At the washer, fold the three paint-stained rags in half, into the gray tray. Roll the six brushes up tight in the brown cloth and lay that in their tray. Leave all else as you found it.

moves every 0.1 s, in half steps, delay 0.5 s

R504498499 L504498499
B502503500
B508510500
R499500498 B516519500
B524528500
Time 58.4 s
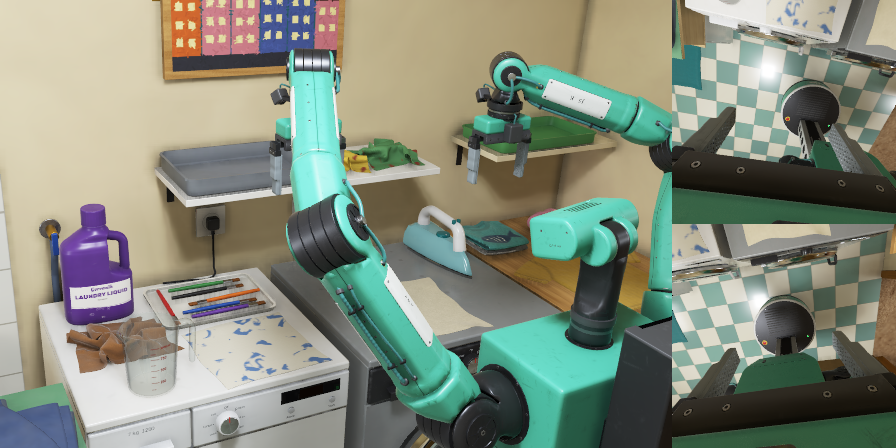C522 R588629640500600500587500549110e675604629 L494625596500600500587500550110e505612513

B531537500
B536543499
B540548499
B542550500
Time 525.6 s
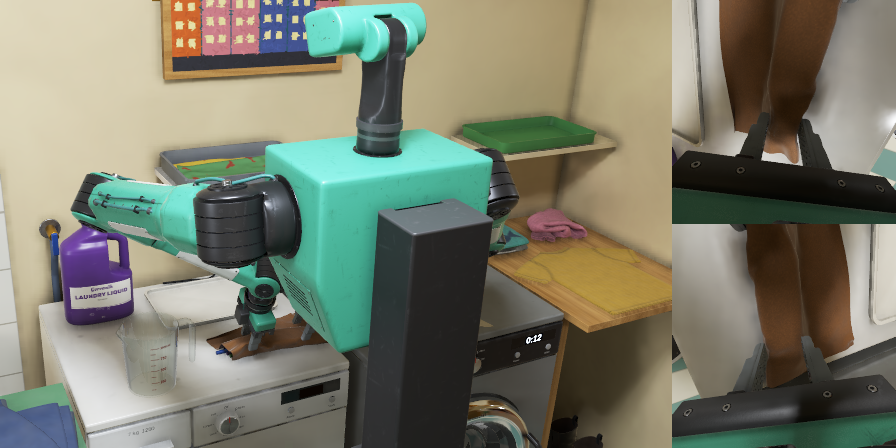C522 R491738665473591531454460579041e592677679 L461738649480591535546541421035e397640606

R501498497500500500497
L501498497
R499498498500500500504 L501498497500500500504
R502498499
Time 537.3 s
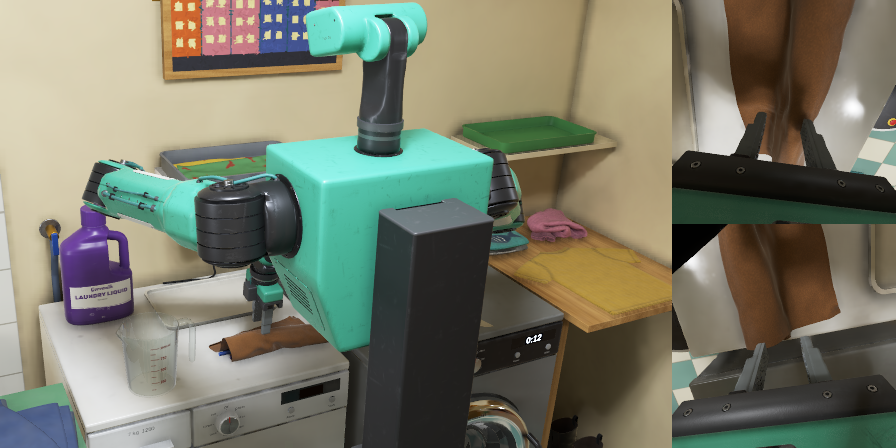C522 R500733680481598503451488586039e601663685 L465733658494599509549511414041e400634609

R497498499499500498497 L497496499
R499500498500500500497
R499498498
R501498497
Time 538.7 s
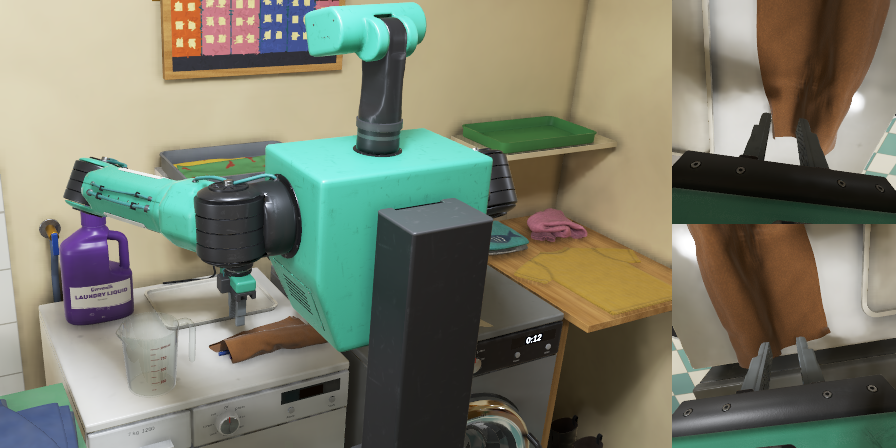C522 R490732681494600500450497587029e585664688 L452732661498600503549504413025e394632604

R497530503 L499530498
R500526500 L499526498
R499522498500500500503 L501522497500500500503e508512506
R499516498500500500503 L501516497500500500503
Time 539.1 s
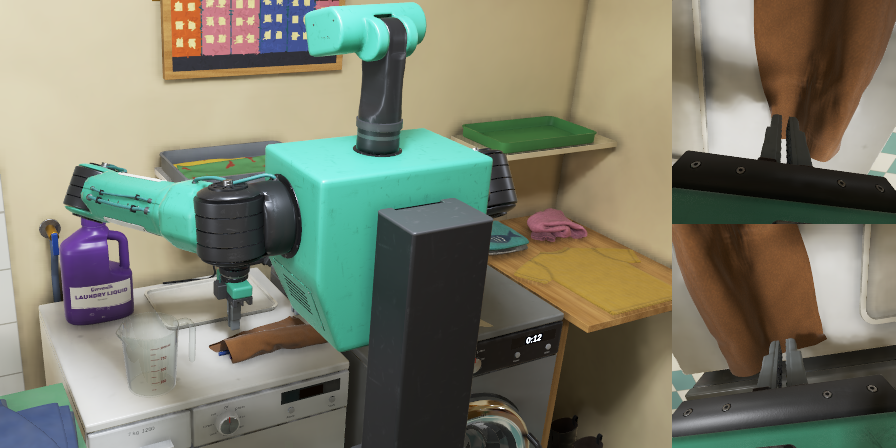C522 R487737684498600500450499587006e580665688 L450737660499600501550501413007e394635604

R499510498 L499508498500500500503
L501504497500500500497
hold
R501498497
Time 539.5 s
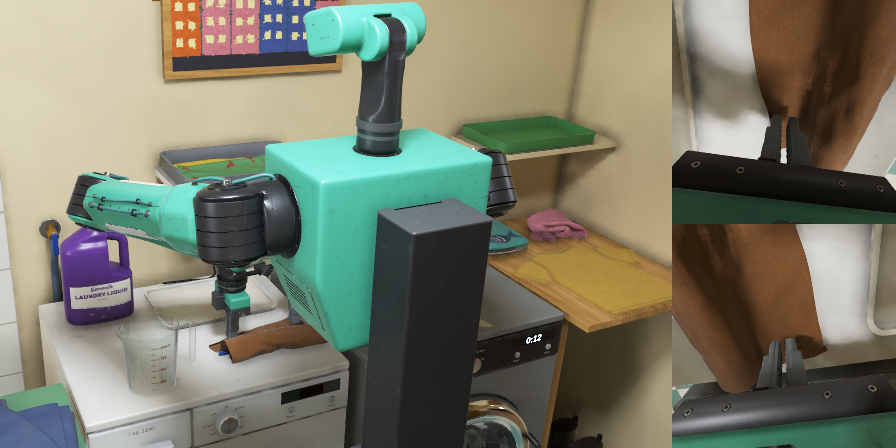C522 R486743685500600500450500587006e577668686 L450744660500600500549501413007e395639604

R501498497500500500503
R501498497500500500503
R501498497500500500495
hold
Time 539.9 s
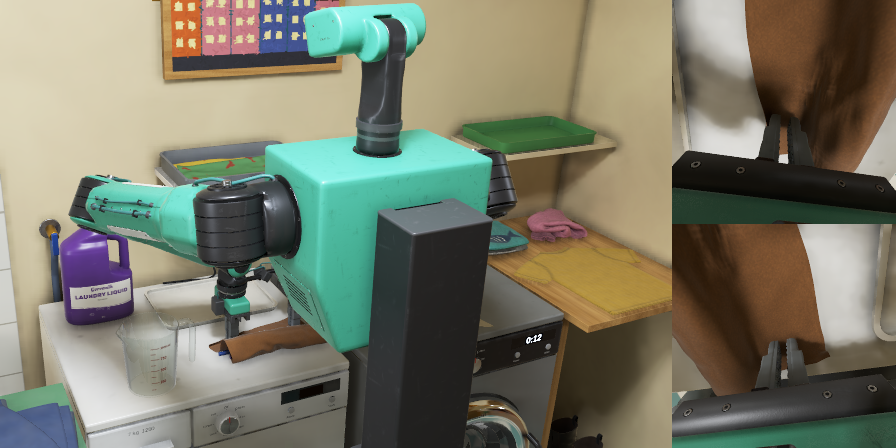C522 R486746685500600500450500587008e577669686 L450747660500600500550500413003e396640604

hold
R500498500
hold
R499500498
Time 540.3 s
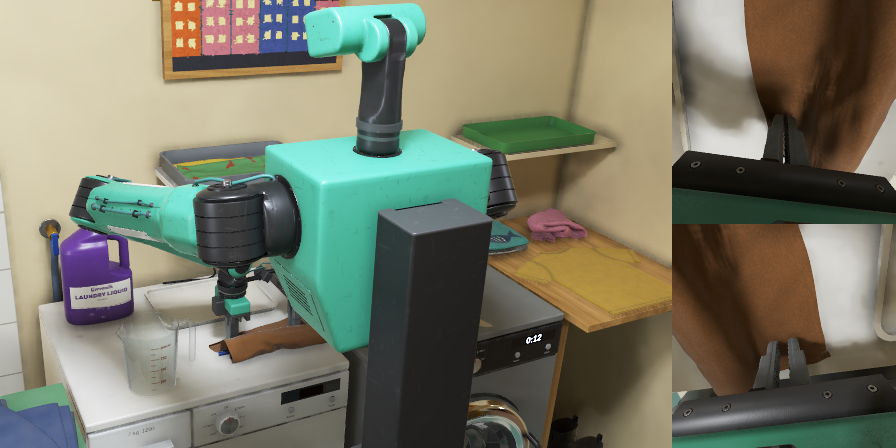C522 R486746685500600500450500587011e577669686 L450747660500600500550500413003e396640604

L499500498
R501502497
hold
R501502497
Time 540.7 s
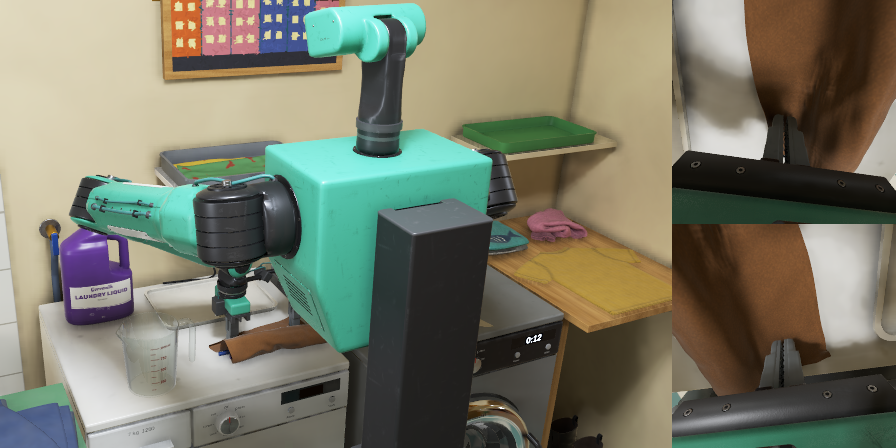C522 R486746685500600500450500587002e577669686 L450747660500600500550500413003e396640604

hold
hold
hold
R500500500 L501500497
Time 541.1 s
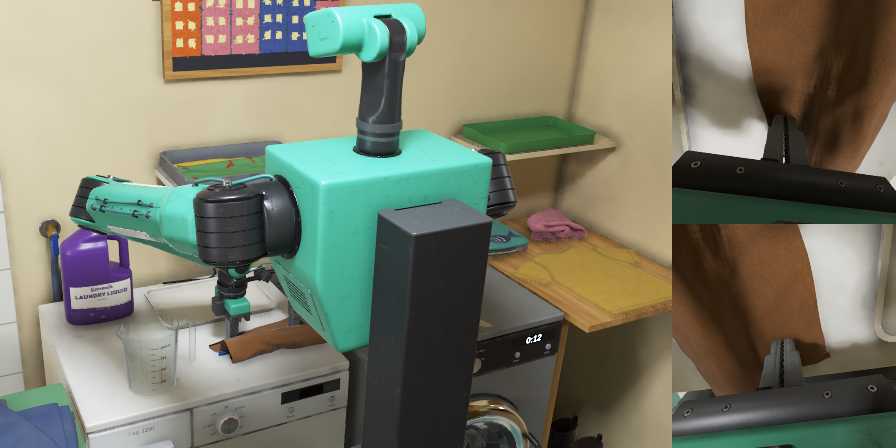C522 R486747685500600500450500587002e577670686 L450747660500600500550500413003e396641604

R500502500 L501502497
R501502497 L501502497
R501504497
L500500500
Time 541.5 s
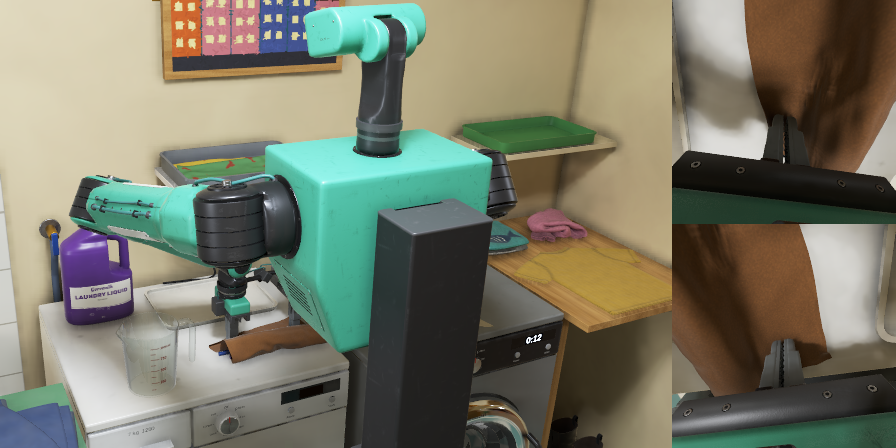C522 R486747685500600500450500587002e577670686 L450747660500600500550500413003e396641604

R501502497
L498500501
R500502500 L497500503
R498502501 L496502508
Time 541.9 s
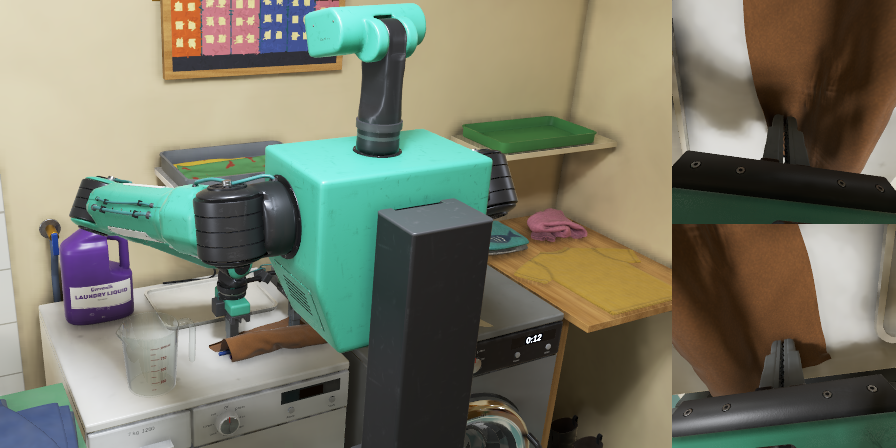C522 R486747685500600500450500587002e576670686 L450748660500600500550500413003e396641604

R497502503 L494500508
L494500508
R499502503 L494502508
R499502503 L494502508
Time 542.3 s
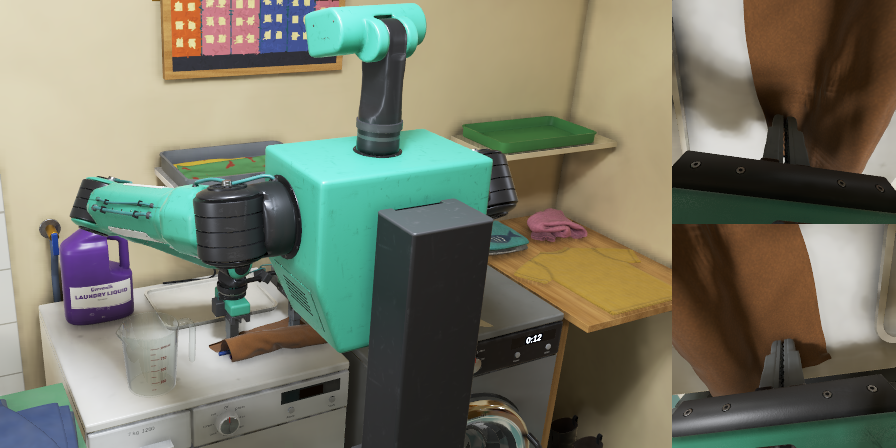C522 R486747685500600500450500587002e576670685 L450748660500600500549500413003e396641604

R499502503 L494500508
R499500503 L494500508
R497502503 L496500508
L494500508
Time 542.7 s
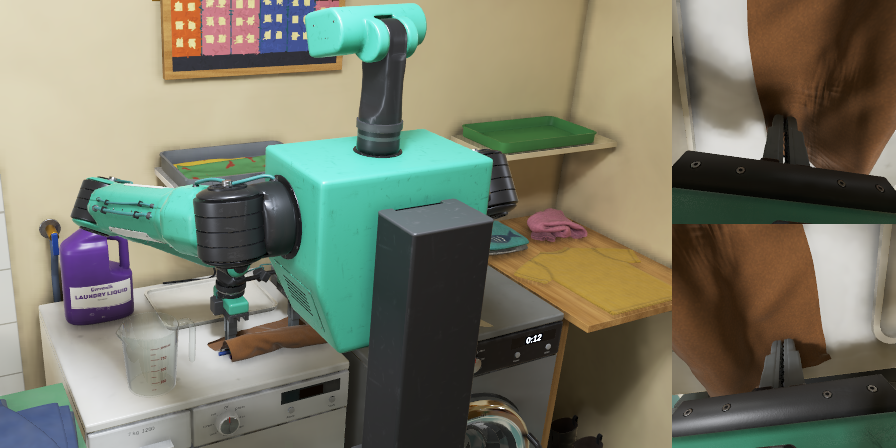C522 R486747685500600500450500587002e576670686 L449748662500600500550500413003e397641605

R498502501 L494500508
R499502503 L494500508
R499502503 L494500508
R499502503 L494500508
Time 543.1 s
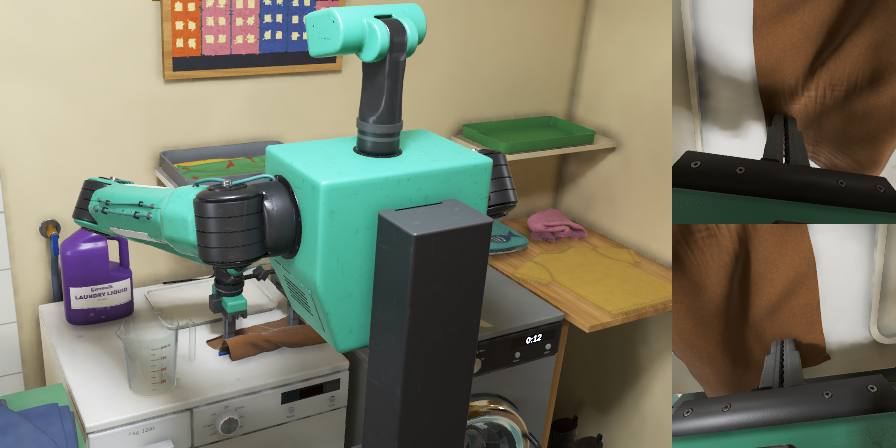C522 R485747686500600500450500587002e576670686 L447748664500600500550500413003e397642605

R499502503 L494502508
R499502503 L496500508
R499502503 L496500508
R499502503 L496500506
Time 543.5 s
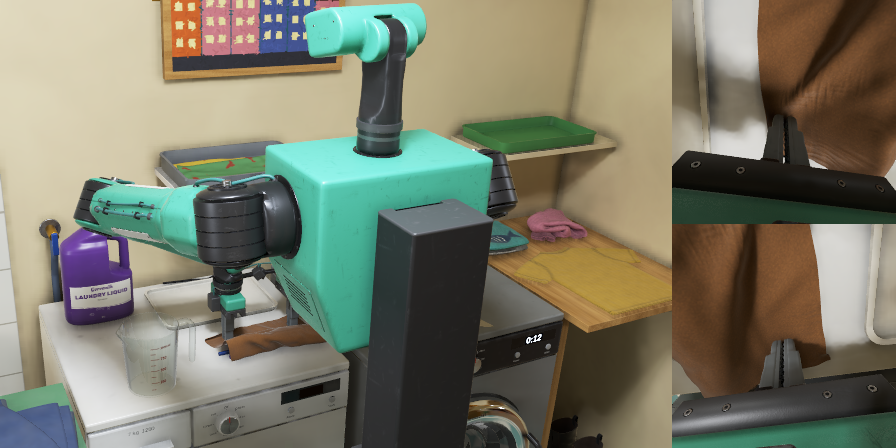C522 R485747687500600500450500587002e575670686 L446748666500600500550500413003e397642606

hold
hold
hold
hold
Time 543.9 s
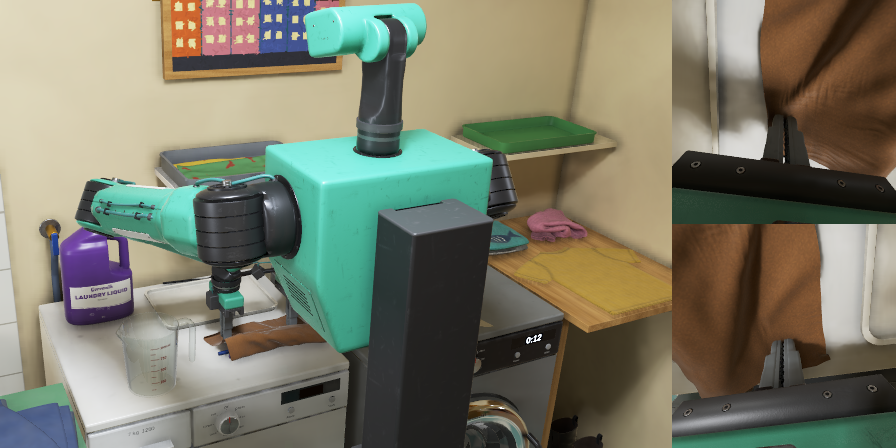C522 R484747688500600500450500587002e574670686 L445748668500600500550500413003e398642606

R501498497 L499498498
R501494497502500499500 L499494498
R501488497 L501488497
R501482497502500499507 L501480497500500500506
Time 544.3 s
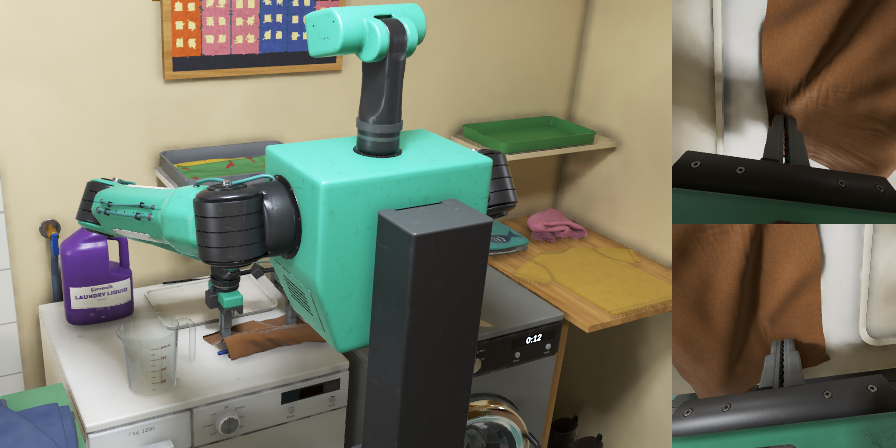C522 R484747688500600500450500587002e574670686 L445748669500600500550500413003e398642606

R505474496 L505474496
R508468493502500499512 L508468493500500500511
R513466489 L515464489
R518468486501500502520 L522462484502500499517
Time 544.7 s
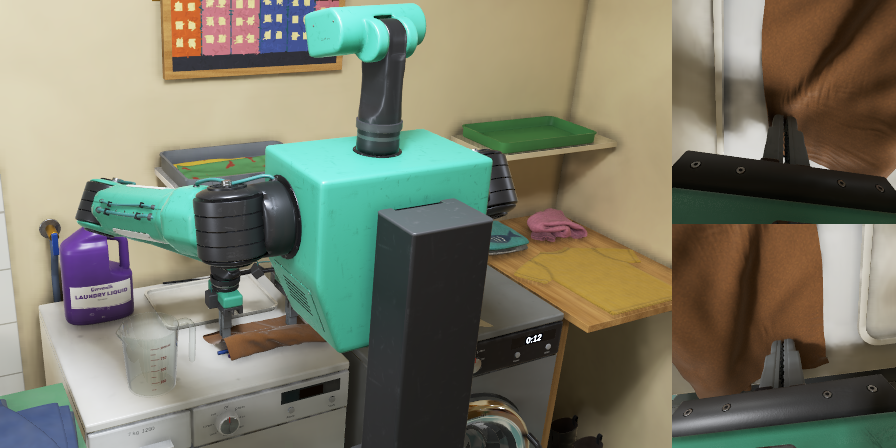C522 R484747688500600500450500587002e574669686 L444747669500600500550500413003e398642606

R529474480 L531466479e499480504
R538480473500500500524 L540470473500500500518e502482506
R544488467 L550478467e507490510
R545496464500500500520 L556482465499500498517e510494511
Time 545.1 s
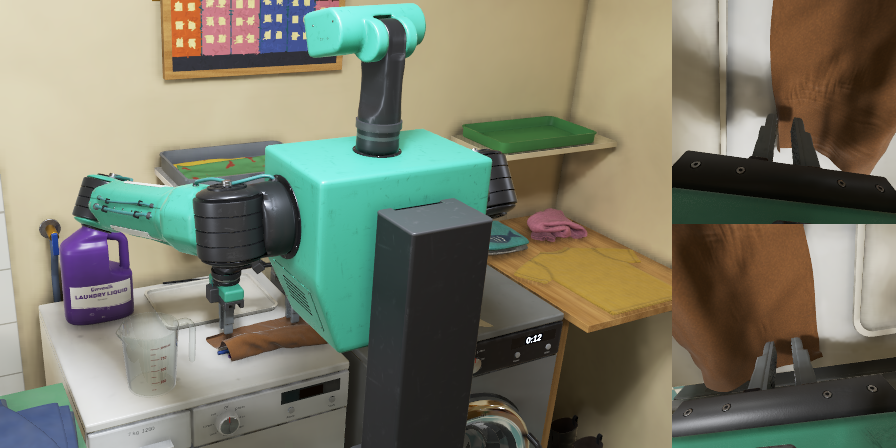C522 R485742688500600501450499587021e576668687 L445743669500600500550500413019e397639606

R543502465 L557486467
R538506469499500498505 L551488469500500500510
R529512474 L545492475
R522512483 L534494483500500500503
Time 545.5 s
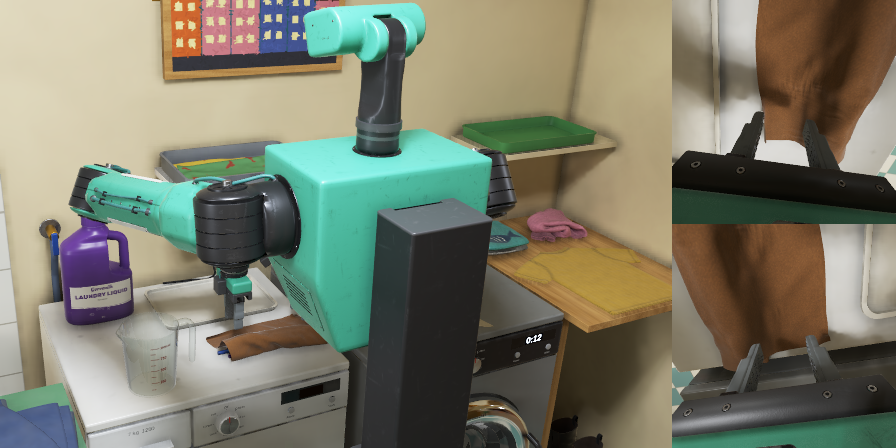C522 R490737684499600502450498587062e582666688 L451736665500600501550501413054e396635606

R511510490 L524496488
R506508494 L514498491
hold
L501498497
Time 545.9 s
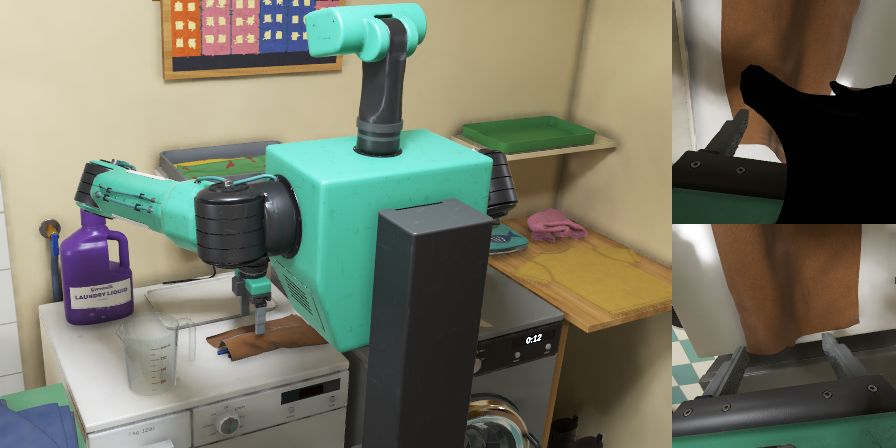C522 R500737677500600502450498587087e590666686 L463733658500600501550500413082e398634608

R499498498
hold
hold
R499502498
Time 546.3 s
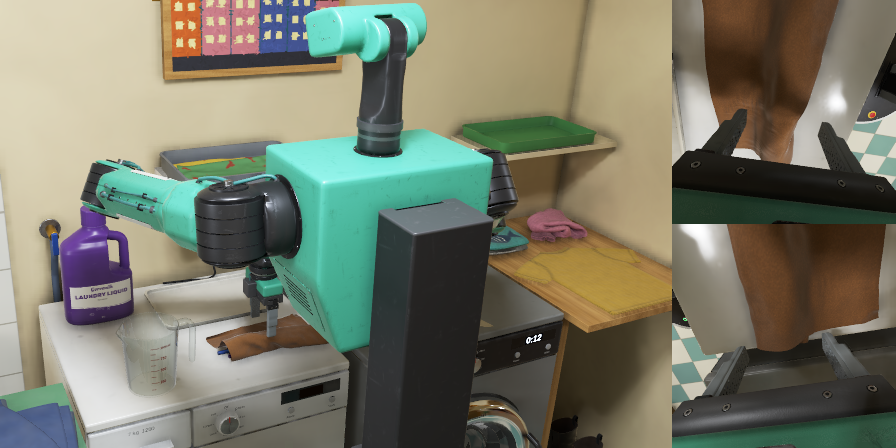C522 R503740675500600501450499587087e593667685 L469732656500600501550501413085e400634610

R499506496
R498512494
R498516494
R499520496
R499520496
R499516496
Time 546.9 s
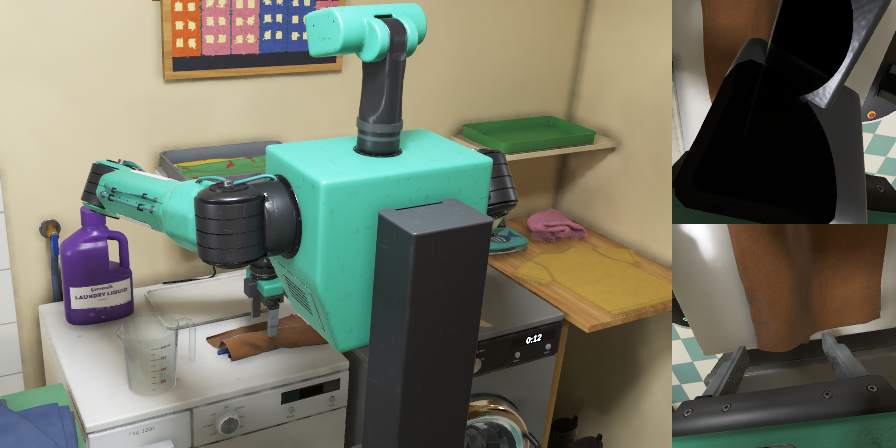C522 R503740675500600501450499587087e593667685 L469732656500600501550500413085e400634610

R499512496
R501508497
R501504497
hold
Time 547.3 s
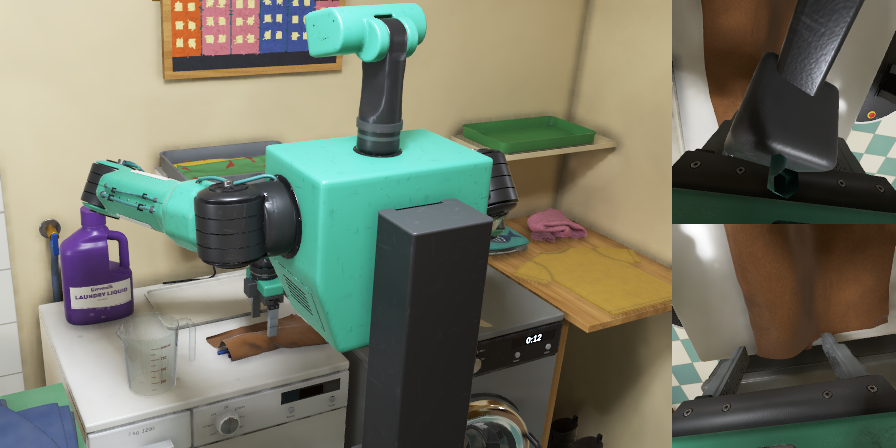C522 R502744674500600501450499587087e592669684 L469732656500600501550500413085e400634610

hold
hold
R497498499500500500497
hold
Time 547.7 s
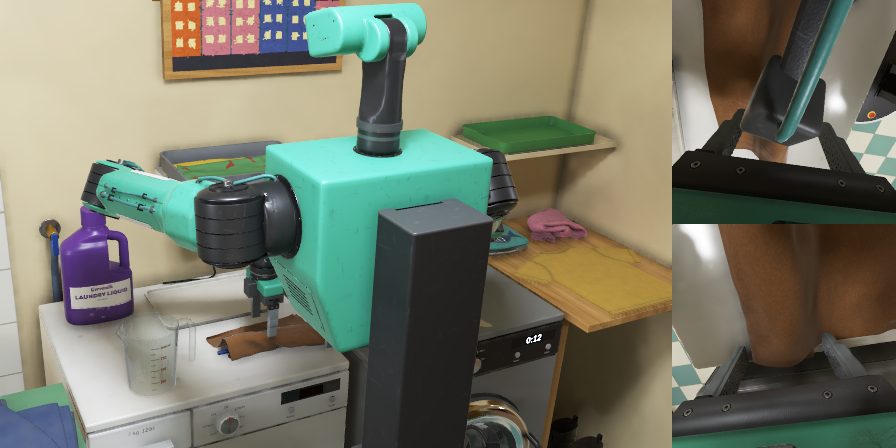C522 R502747674500600501450499587087e592670684 L469732656500600501550500413085e400634610

R498498501500500500497
R498498501500500500497
R498498501501500502497
R500498500501500502497
R500498500500500500497
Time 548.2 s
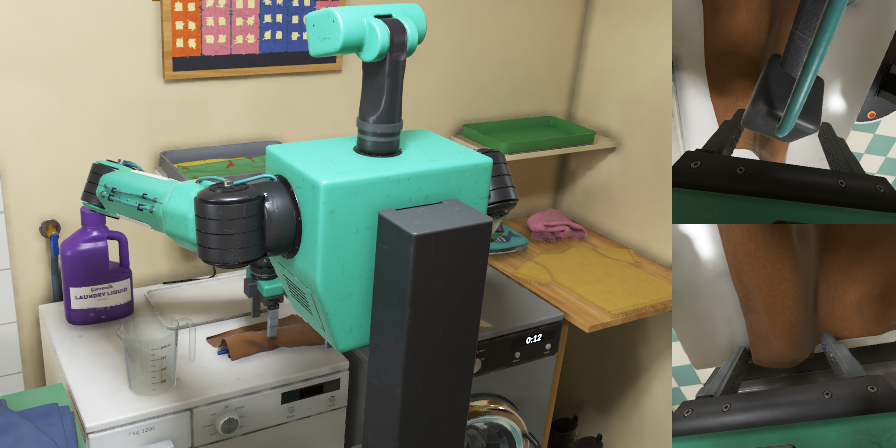C522 R502747674500600501450499587084e592670684 L469732656500600501550500413085e400634610

R498498501500500500497
R498498501500500500497
R498498501500502500497
R498498501500502500497
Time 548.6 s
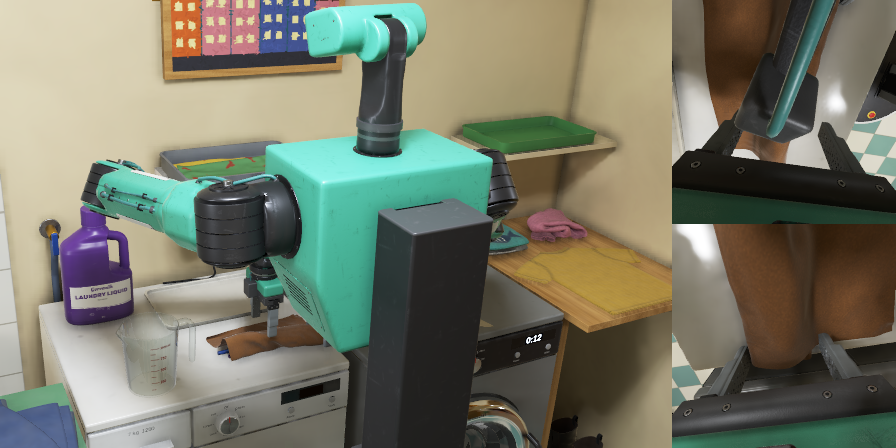C522 R502747675500600501450499587078e591670684 L469732656500600501550500413085e400634610

R498500501502500499497
R498500501502500499497
R500498500500500500497
R501498502500500500497
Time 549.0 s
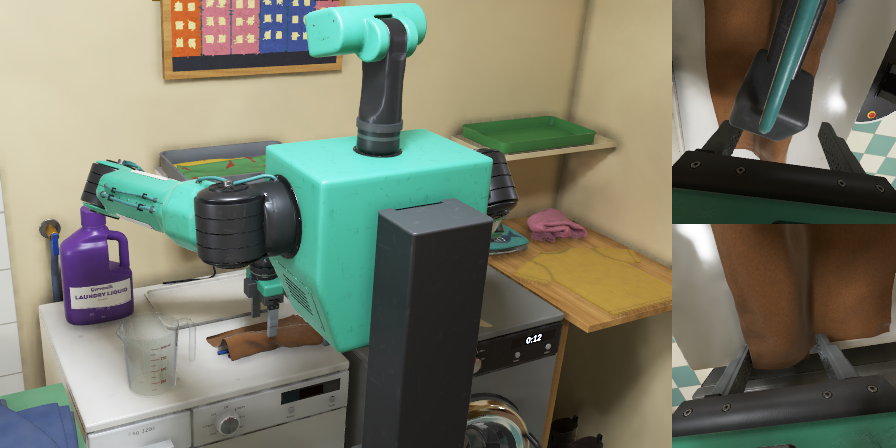C522 R502747675500600501450499587072e591670684 L469732656500600501550500413085e400634610

R499498503500500500497
R497498499500500500497
R499498498500500500497
R501498497500500500497
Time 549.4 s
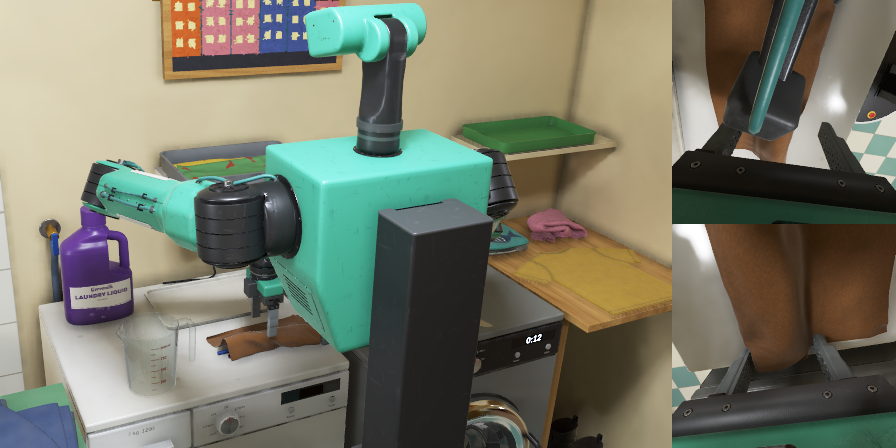C522 R501747676500600502451499587066e591670684 L469732656500600501550500413085e400634610

R501498497500500500497
R499498498500500500497
R499498498500500500497
R499498498500500500497
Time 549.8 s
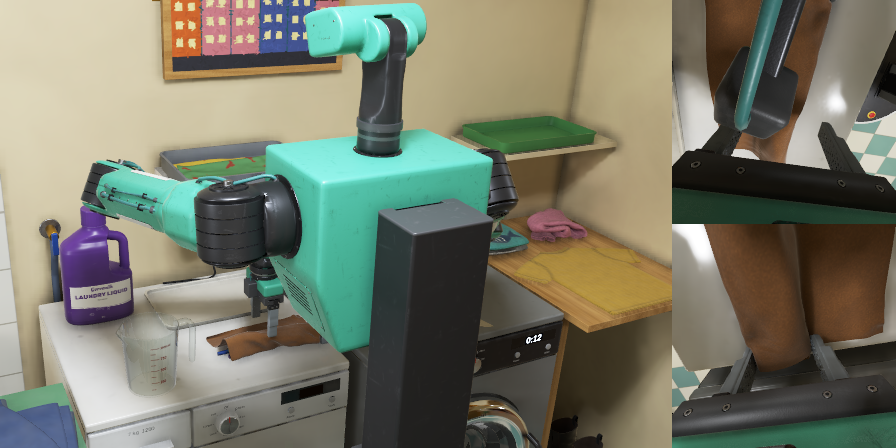C522 R501747676500600501451499587060e591670684 L469732656500600501550500413085e400634610

R501498497500500500497
R501498497500500500497
R499498496500500500497
R499498496502500499497
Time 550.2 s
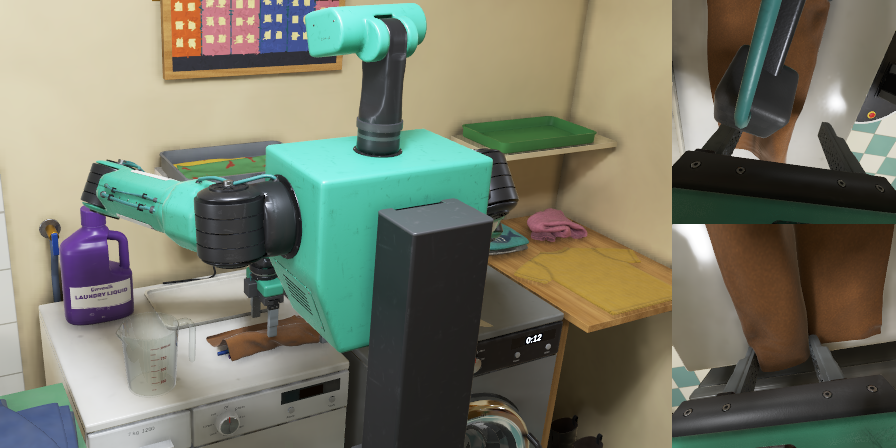C522 R501747676500600501451499587054e591670684 L469732656500600501550500413085e400634610

R499498498502500499497
R499498498500500500497
R501498497500500500497
R501498497500500500497
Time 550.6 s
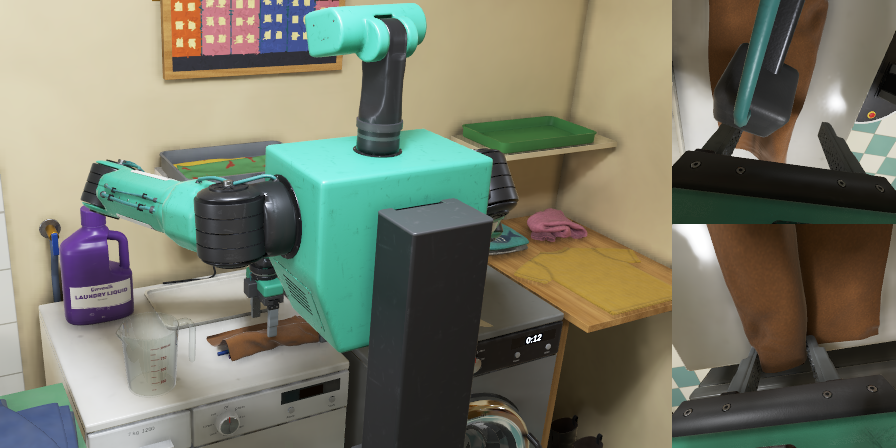C522 R501747676500600501451499587048e591670684 L469732656500600501550500413085e400634610

R501498497500500500497
R499498498500500500497
R499498498500500500497
R499498498500500500497
